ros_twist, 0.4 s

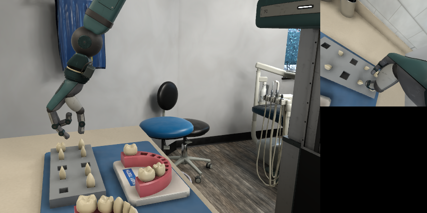R 642 -134 998, -30 4 -95, 94 -18 -30, 12, tips 15 28 124, 15 66 125, 6 43 74. Base. Camera 660 630 1248, -31 -92 -24, -95 32 1

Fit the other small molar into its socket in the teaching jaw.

twist: {linear: {x: 0.075, y: -0.093, z: -0.028}, angular: {x: -0.21, y: 0.01, z: 0.47}}
gripper: {position: 0.012}
thumb: {thumb_x: 0.000, thumb_y: 0.000, thumb_z: 0.000}
index: {index_x: 0.000, index_y: 0.000, index_z: 0.000}
middle: {middle_x: 0.000, middle_y: 0.000, middle_z: 0.000}
cmd_vel: {linear: {x: 0.000, y: 0.000}, angular: {z: 0.000}}
